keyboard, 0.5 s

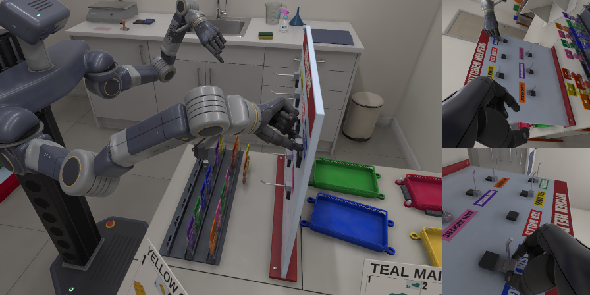R 159 370 512, 84 53 -13, 16 -1 99, 7, tips 15 31 124, 16 62 125, 6 45 63, -10 43 56, -22 42 51. L -5 405 1086, 59 80 -11, -12 22 97, 16, tips 15 -25 124, 15 -69 126, 6 -43 74, -10 -40 66, -21 -39 59. Base. Camera 788, 0 60 80, 100 0 0

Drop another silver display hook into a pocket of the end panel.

R> d1 f14 i1 j3 x7 thumb 0 -3 0 index 0 3 1 middle 0 -1 4 ring 0 -1 4 little 1 -2 4 L> x1
